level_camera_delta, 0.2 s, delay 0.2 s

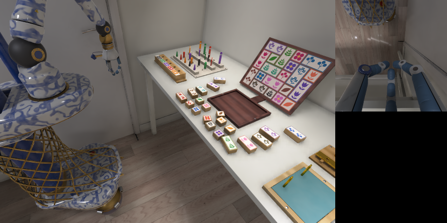R -333 501 951, 0 100 0, 8 0 100, 10, tips 0 -13 147, 11 6 147, -11 7 147. Base. Camera 1312, -1 65 76, 100 2 0

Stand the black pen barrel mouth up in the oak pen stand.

R500537500t500500500i500500500m500500500 B500500500
